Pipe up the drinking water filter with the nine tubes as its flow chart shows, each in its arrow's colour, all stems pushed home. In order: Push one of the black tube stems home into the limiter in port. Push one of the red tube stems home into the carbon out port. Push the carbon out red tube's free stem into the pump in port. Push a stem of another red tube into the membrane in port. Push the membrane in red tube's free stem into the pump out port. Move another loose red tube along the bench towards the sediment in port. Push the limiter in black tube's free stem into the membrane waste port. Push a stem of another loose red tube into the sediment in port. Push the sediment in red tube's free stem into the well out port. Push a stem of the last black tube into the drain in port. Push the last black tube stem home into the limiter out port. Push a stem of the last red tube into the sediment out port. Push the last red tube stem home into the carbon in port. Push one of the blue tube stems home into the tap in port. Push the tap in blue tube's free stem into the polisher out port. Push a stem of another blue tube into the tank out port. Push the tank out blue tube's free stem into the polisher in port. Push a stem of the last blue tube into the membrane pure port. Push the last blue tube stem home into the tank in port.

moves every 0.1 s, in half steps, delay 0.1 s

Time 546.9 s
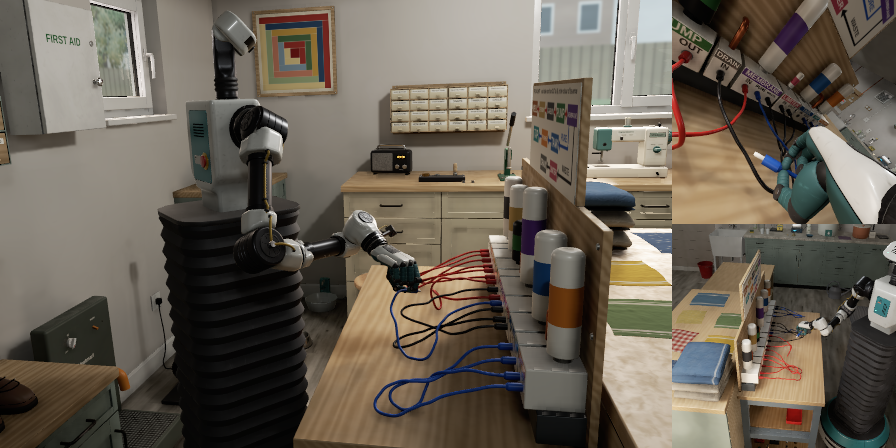C512 R541615585515595471566469432000t518538606i519552608m507545562r490543555l478542551e453576568

R553490369500540484500t503525482i506476479
R559500369508542481500
R561510373517544477500t504526480i507475477
R561516379521546473500
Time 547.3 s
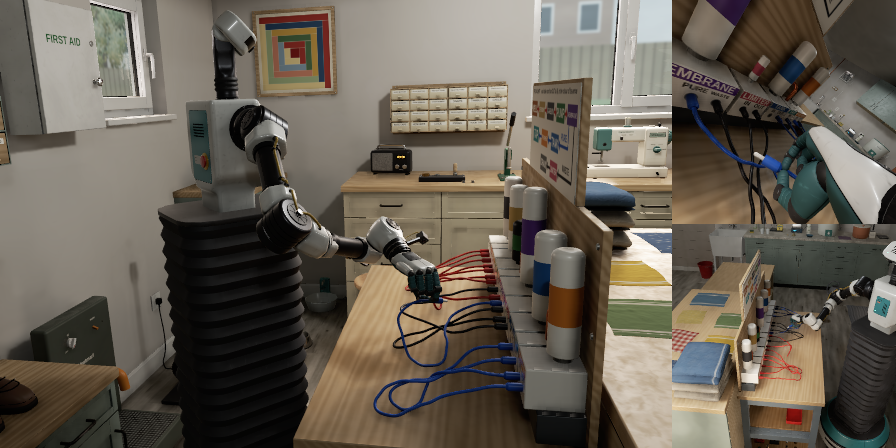C512 R552613560516593466543463418000t518538606i519552608m507545562r490543555l478542551e469556552

R560520386523546470500
R553522401523544470500
R543520419519538472500
R532516441515530476500
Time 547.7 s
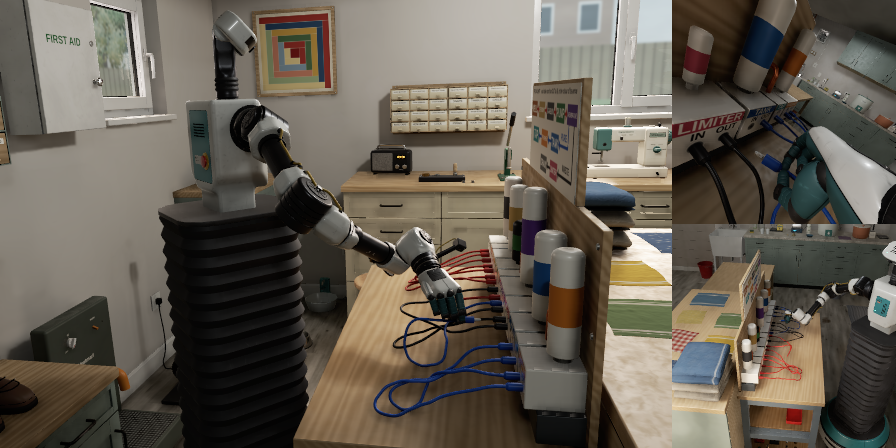C512 R564617538524593474510471405000t518538605i519552608m507545562r490543555l478542551e479547550

R524514457510522479500
R516508475506514487500
R506504490t503525482i506476480
Rt503521486i505479484m500500499r499501500l501500499
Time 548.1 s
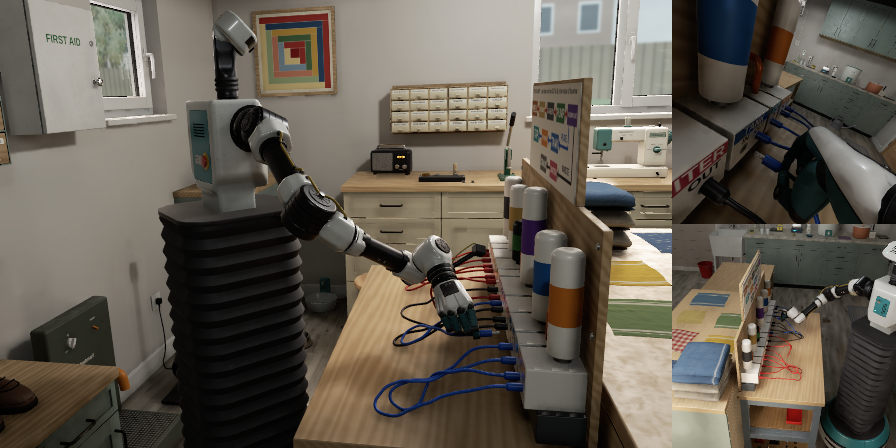C512 R569621528533592477490479403000t518538605i519552608m507545562r490543555l478542551e481552553

Rt502517489i504482487m500501498r499501499l500501499
Rt501513493i503486491m500501499
hold
R502496501500500506500m500499501r500500501l501499501
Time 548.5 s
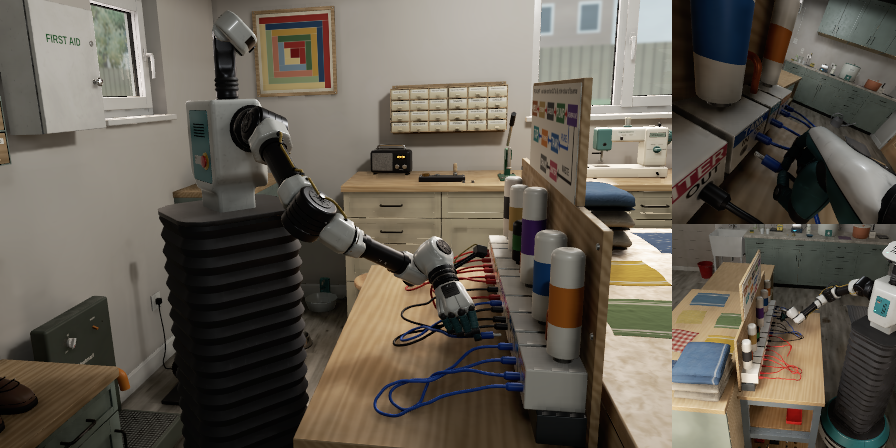C512 R570621528533592477490479403000t518537606i519552608m507546561r489544555l477543550e481553554

R507496501501502514500
R514496499501502517500m500499501
R518498500503502515500m500500501
R518496500
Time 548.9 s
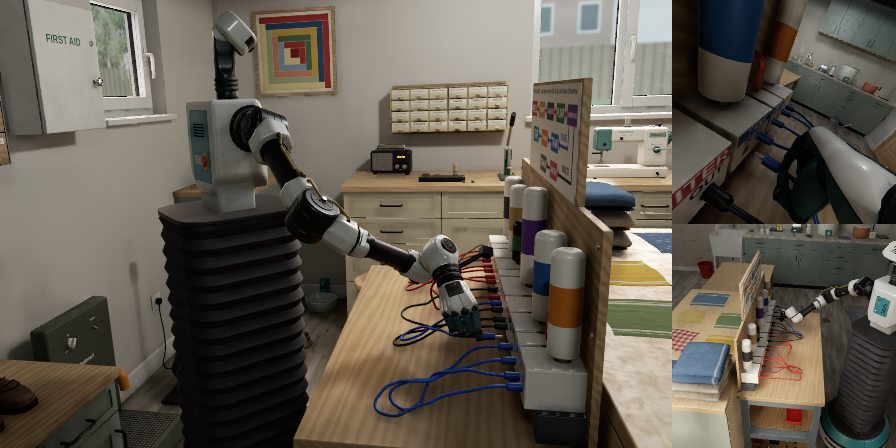C512 R571621528526594477490479403000t518537606i519552608m507545562r490544556l478542551e483555556

R516496500500500506500
R511496499499500502500
R511496499
R508496499
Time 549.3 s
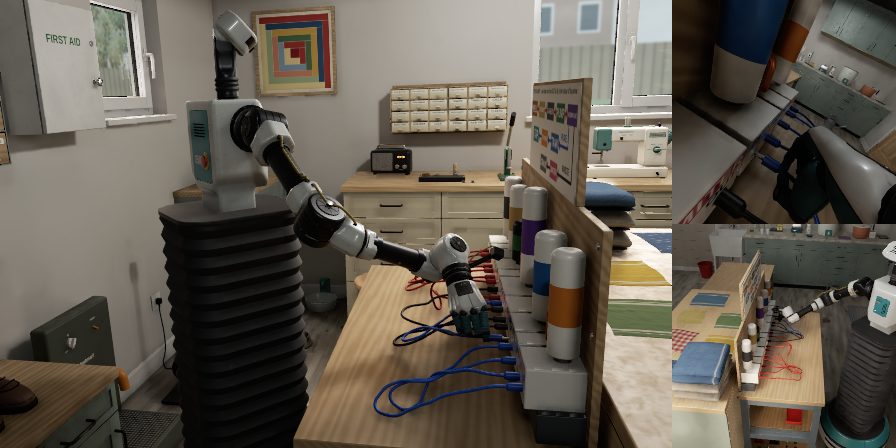C512 R574621527522595478491480403000t518537606i519552608m507545562r490544556l478542551e487558561

R508496499500498497500
R510494501498498493500t501515491i503485489
R514494502499496489500t502518489i504482487
R519492503499498486500t503520486i505480484
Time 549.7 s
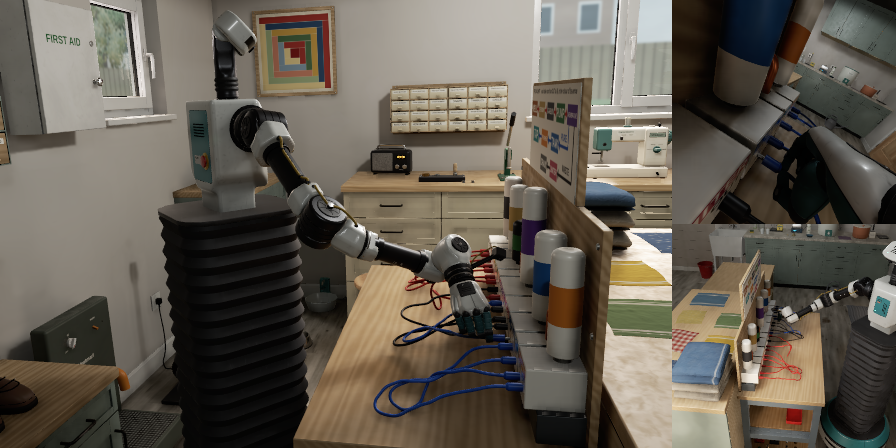C512 R575621527523595478491479403000t518537606i519552608m507545562r490544556l478542551e487559562

R523492501499496489500t503523484i505478481
R521492503t503525482i506477479
R526488504498498496500t504527480i507475477
R526488504
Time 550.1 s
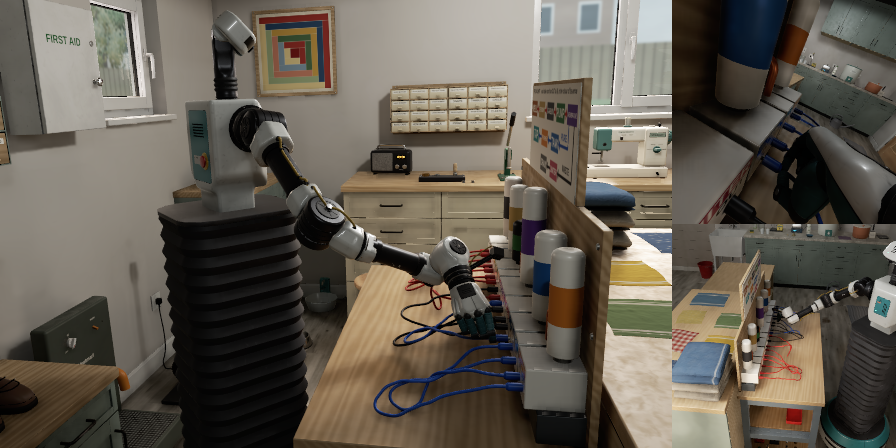C512 R577622527529593478491479403000t518537606i519552608m507545562r490544556l478542551e487560563

R527488502
hold
hold
R510488503
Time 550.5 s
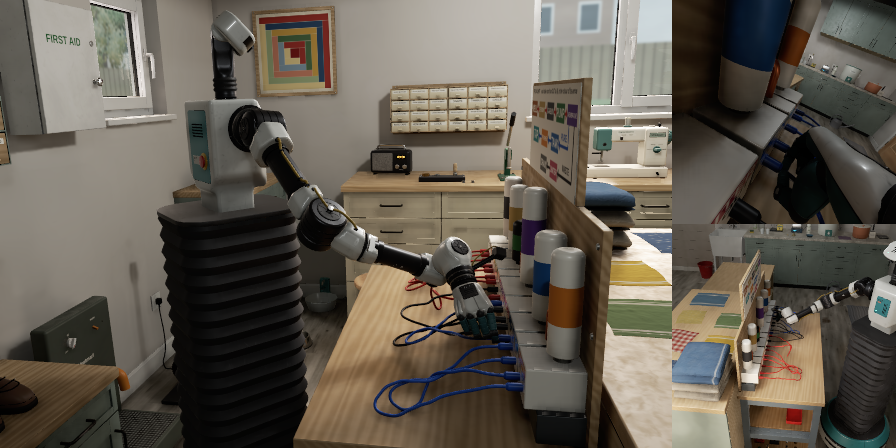C512 R578622526529593477490479403000t518538606i519552608m507545562r490544556l478542551e488562565

R500492503
R499492502t504526479
hold
hold
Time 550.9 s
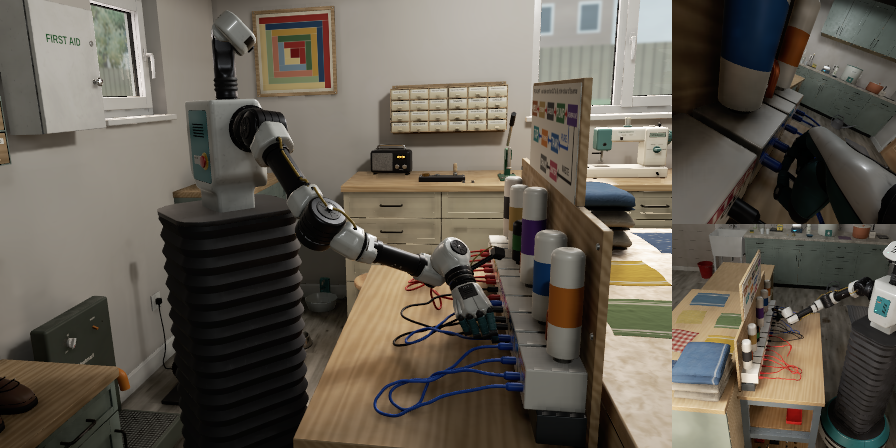C512 R578622526530593477491479403000t518538606i519552608m507545562r490544556l478542551e487560563

Rt504526480
R502492504t503520487i505482484m500500502r500499502l500499501
R500492503t501504496i501500495m500499504r501497504l501498505
Rt499489501i498515499m500497508r500499506
Rt499485501i498518500m500499506r500498508l501498506
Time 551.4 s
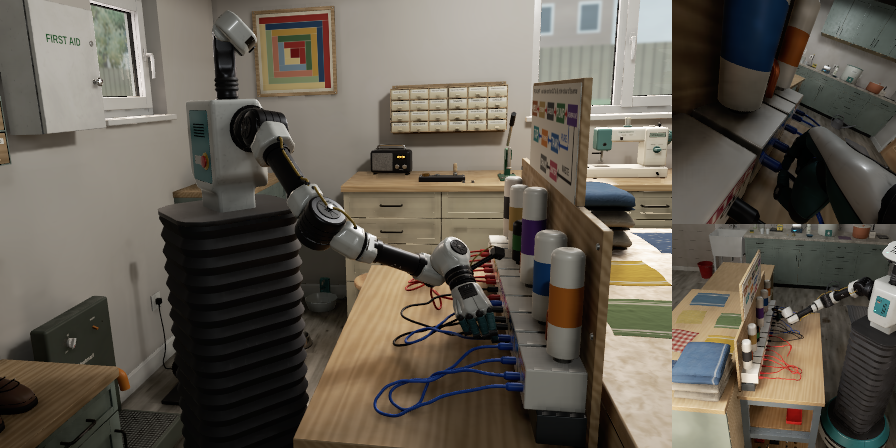C512 R578622526530593477491479403000t518538606i519553608m507545564r490542558l478541552e487560562

Rt499484502i498517501
Rt499493500i499506500m500501505
Rt500499499l500500502
Rr500500501
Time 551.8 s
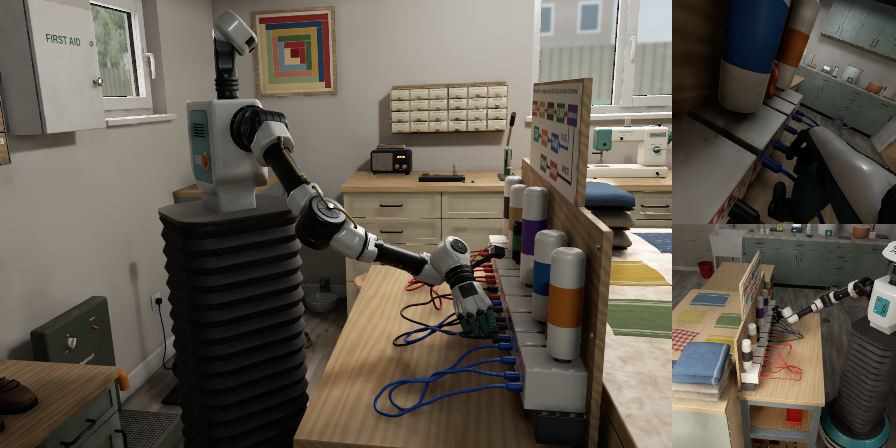C512 R578621526530592477491479403020t517522607i517572607m507543571r490540565l479539558e487560562

R497496503
Ri500499500
R496486502
R496476502
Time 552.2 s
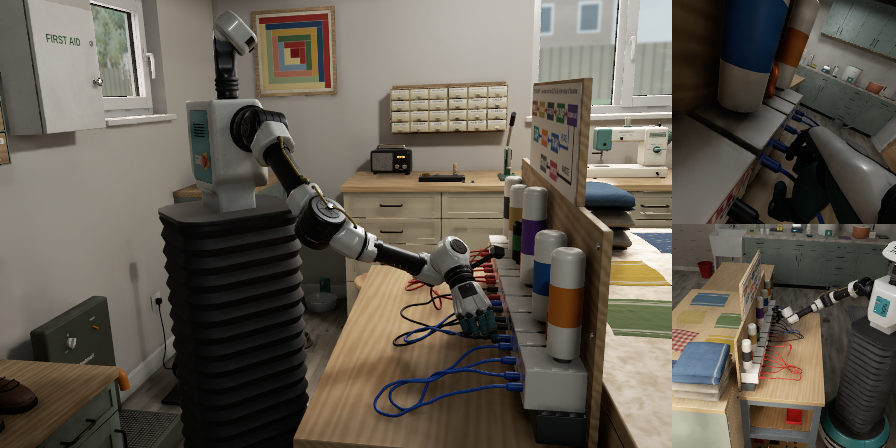C512 R578621526530593477491479403019t517523606i517570607m507544574r490540566l478539560e487560562

R495464503
R493458505
R492456509
R490458518
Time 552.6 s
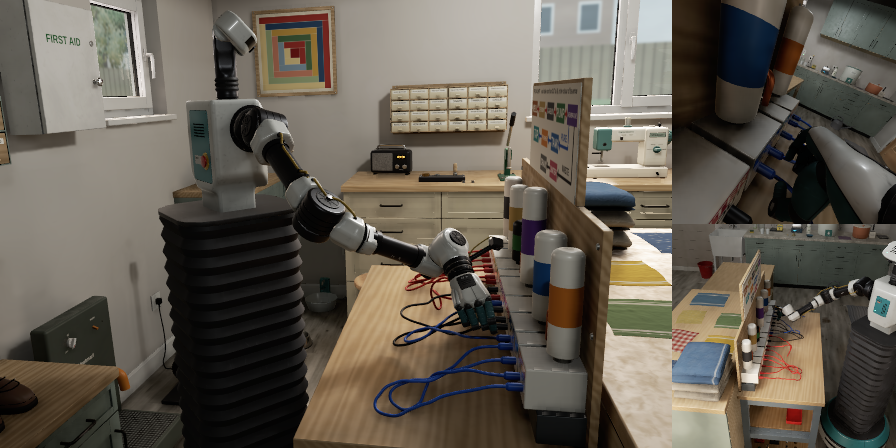C512 R577615527531592477491479403018t517524606i517570607m507544574r490540566l478539560e486554557

R489454543
R490448567
R494448581
R498456580
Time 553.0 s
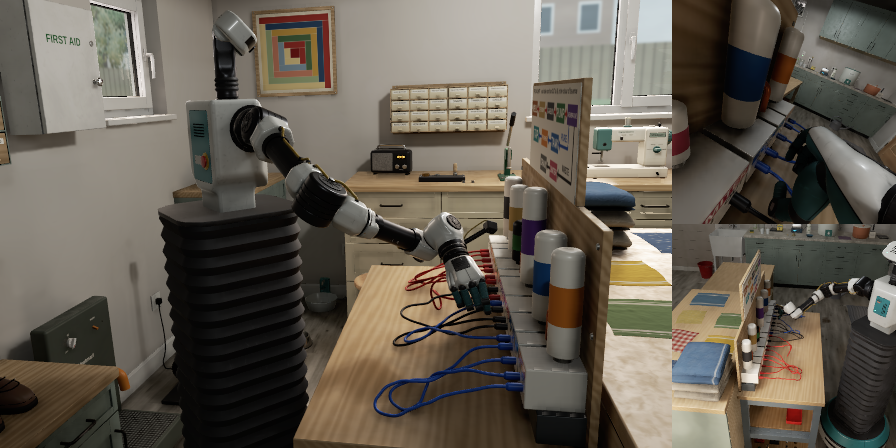C512 R575607535531592477491479403018t517524606i517570607m507544574r490540566l478539560e487544552

R502466565
R503478549
R501486530
hold
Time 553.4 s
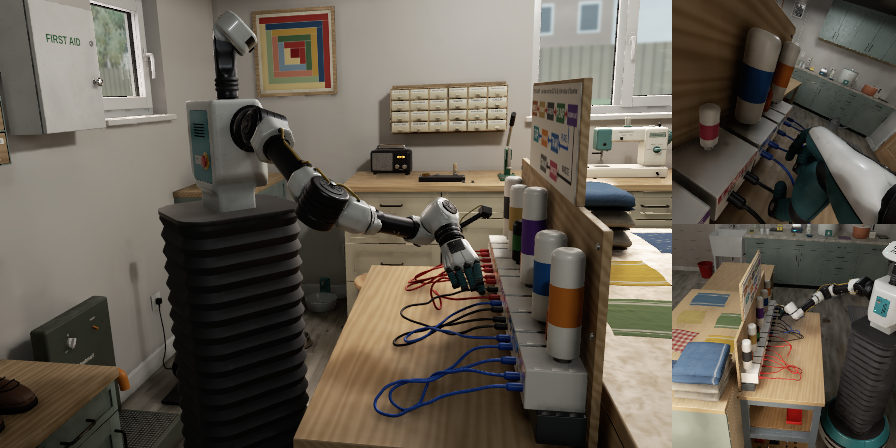C512 R576601546530592477491479403018t517524606i517570607m507544574r490540566l478539560e488547554

hold
hold
R495488515496494499500t498490503i498511504
R494478532489486501500t498485511i499513510
R489466553480476499500
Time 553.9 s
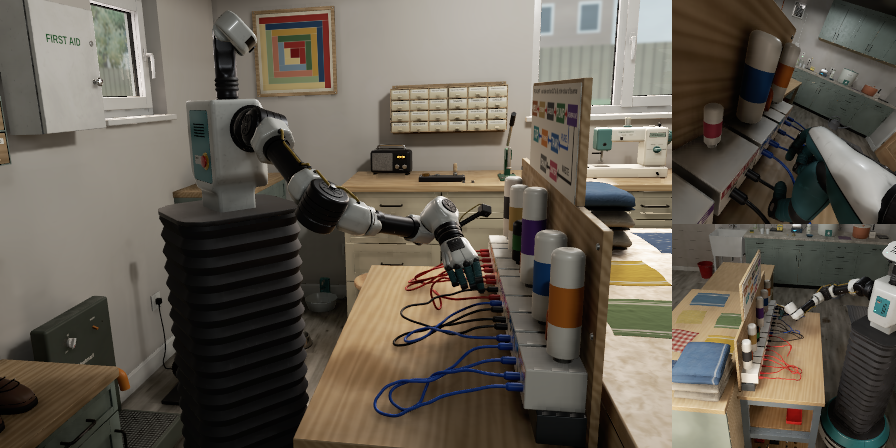C512 R576601548531592477492478403022t517521607i516573609m507544574r490540566l478539560e488549555

R487460568474470499500t499493506i500506505
R485454579470464498500t498498502
R487452583467462496500t499500501
R485450585467460493500t501500500
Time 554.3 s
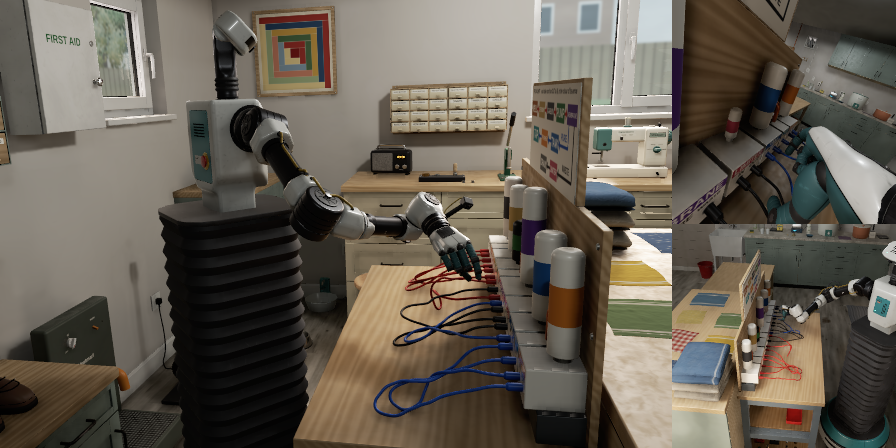C512 R574594559536588469509464407041t514508617i516585618m507544574r490540566l478539560e484554557

R484450586468460491500
R485450585469460490500
R487454581472462487500
R489458572475466486500
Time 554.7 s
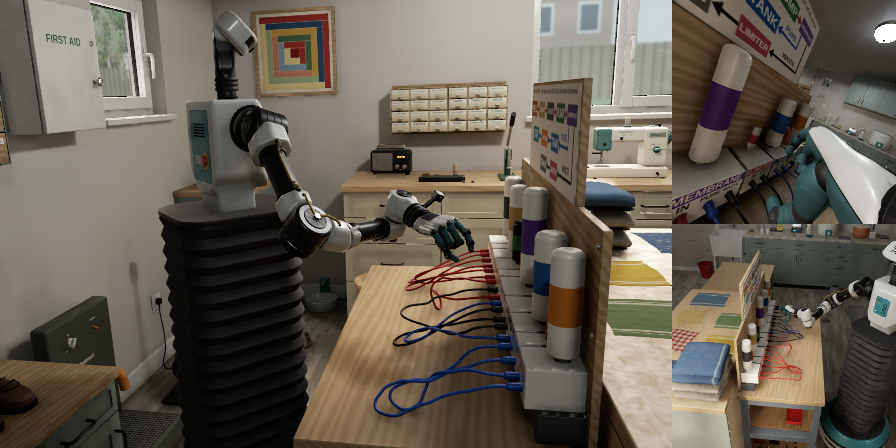C512 R571584574549579463529445422041t515508617i515585618m507544574r490540566l478539560e477565562

R491464563479470487500
R493472549485478490500
R494478537488482492500
R497486521
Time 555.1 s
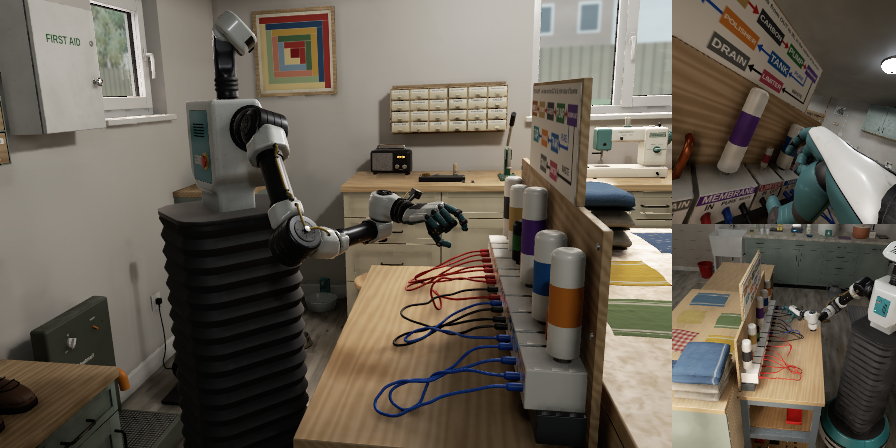C512 R570577586562569463538432437041t515508617i515585618m507544574r490540566l478539560e471571566

hold
hold
R500498503
hold
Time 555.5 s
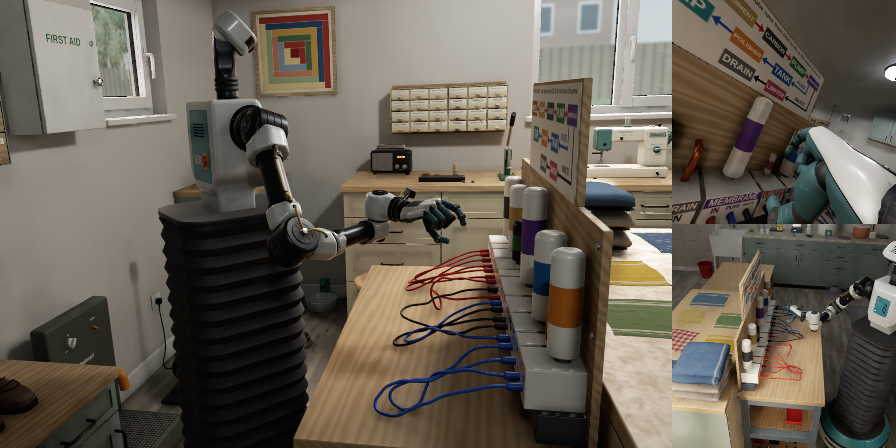C512 R570575588565567464539430441041t515508617i515585618m507544574r490540566l478539560e470572567

hold
hold
hold
hold
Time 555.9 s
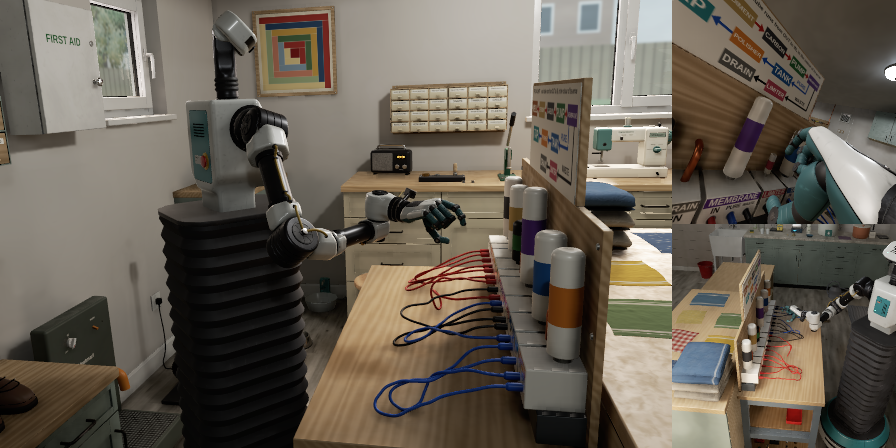C512 R570575588565567464539430441041t515508617i515585618m507544574r490540566l478539560e470572567

hold
hold
hold
hold
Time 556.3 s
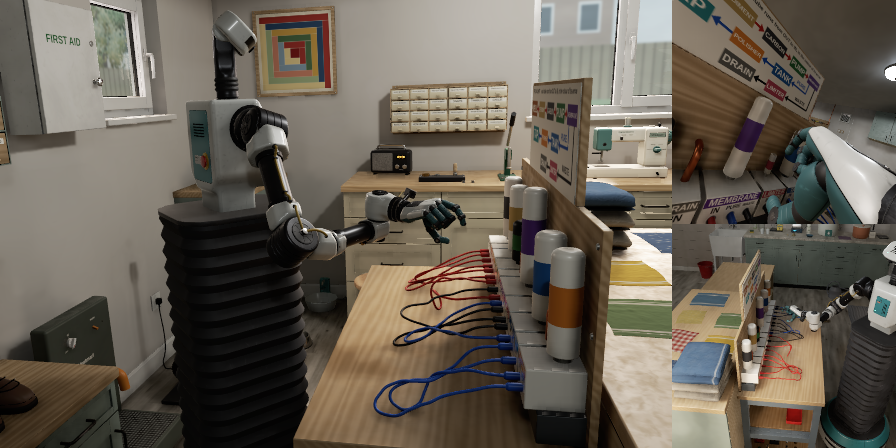C512 R570575588565567464539430441041t515508617i515585618m507544574r490540566l478539560e470572567

done
